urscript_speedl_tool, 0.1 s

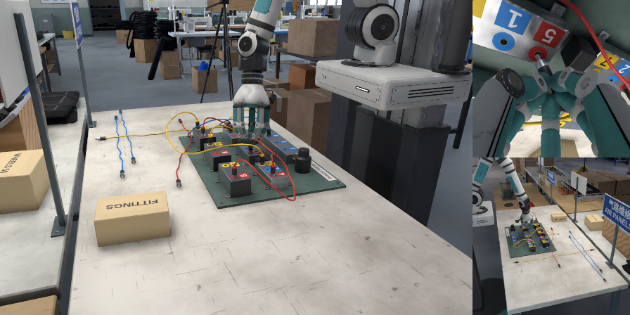R 40 351 965, -3 95 -31, -9 -31 -95, 7, tips 0 -12 147, 11 -4 147, 7 9 147, -7 9 147, -11 -4 147. Base. Camera 437, 0 39 92, 100 0 0

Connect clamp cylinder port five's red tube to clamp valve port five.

speedl(in_tool([-0.007, 0.003, 0.010, 0.00, 0.00, 0.00]), a=5)
rq_move(255)
set_thumb([0.000, 0.000, 0.000])
set_index([0.000, 0.000, 0.000])
set_middle([0.000, 0.000, 0.000])
set_ring([0.000, 0.000, 0.000])
set_little([0.000, 0.000, 0.000])
set_base([0.000, 0.000, 0.00])
